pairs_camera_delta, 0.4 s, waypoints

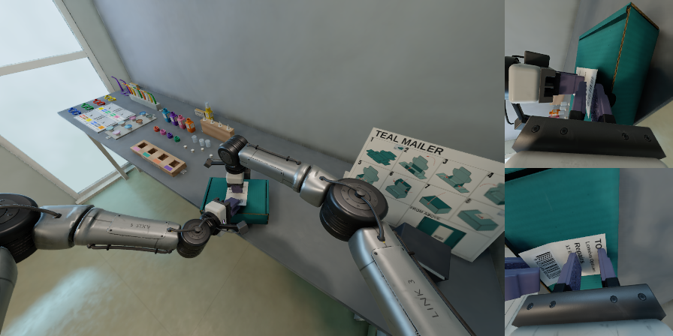R -54 65 631, 0 68 74, 6 -74 67, 30. L -63 122 568, 50 -32 81, -2 92 38, 12. Head 0 47. Camera 1355, 0 -68 -73

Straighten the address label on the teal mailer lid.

R: position x=+0 y=+5 z=+5 rotation rx=-0.3 ry=+0.1 rz=+0.0 grip=+1 | L: position x=-36 y=+19 z=-63 rotation rx=-0.3 ry=-0.1 rz=+0.1 | head pan=+0.2 tilt=+0.0
